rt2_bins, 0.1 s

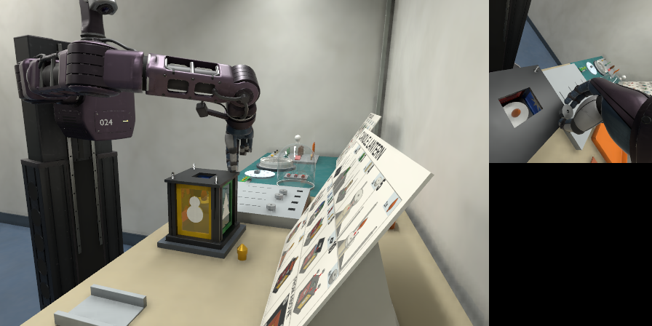R 509 25 137, 0 0 -100, -58 82 0, 27, tips 12 19 104, 20 59 105, 5 59 106, -8 34 55, -18 33 50. Base. Camera 901 -563 287, -51 84 -20, 85 52 2

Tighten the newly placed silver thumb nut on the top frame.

0 128 128 128 128 128 128 188 129 132 128 128 124 128 129 125 128 128 128 128 128 128 128 128 128 128
